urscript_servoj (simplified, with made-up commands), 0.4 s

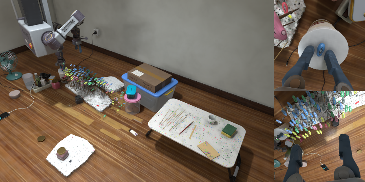R joints 122 -2 61 107 53 -22 18, 311 -5 492, 0 0 -100, 0 -100 0, 72. L joints 74 20 0 86 -6 11 2, 235 323 167, 0 0 -100, -38 92 0, 21. Torso joints 40. Base. Camera -386 -1649 1306, 52 61 -60, 77 -64 2
right: servoj([2.1225, -0.0307, 1.0731, 1.8658, 0.9280, -0.3885, 0.3126])
right: rq_move(0)
left: servoj([1.2873, 0.3568, -0.0009, 1.5043, -0.1019, 0.1998, 0.0283])
left: rq_move(182)
set_torso([0.040])
set_base([0.000, 0.000, 0.0000])

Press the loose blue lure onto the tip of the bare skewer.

left: servoj([1.2603, 0.3533, 0.0060, 1.4714, -0.1032, 0.1932, 0.0326])
